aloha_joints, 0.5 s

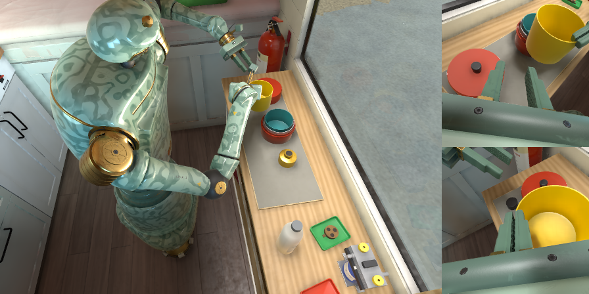R joints 62 -4 -58 98 -149 76 -29, 447 224 196, 8 83 -54, 99 -10 0, 2. L joints 117 109 -116 128 -75 35 -51, 446 359 185, 65 -55 -53, -65 -76 0, 30. Torso joints 213. Base. Camera 419 -558 901, -6 57 -82, 100 7 -3
[2.039, 1.902, -2.020, 2.227, -1.316, 0.610, -0.892, 0.28, 1.086, -0.075, -1.013, 1.704, -2.595, 1.335, -0.506, 0.02, 0.213, 0.000, 0.000, 0.000]

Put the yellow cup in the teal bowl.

[2.039, 1.903, -2.019, 2.227, -1.316, 0.611, -0.892, 0.28, 1.127, 0.021, -0.915, 1.651, -2.535, 1.325, -0.549, 0.00, 0.213, 0.000, 0.000, 0.000]
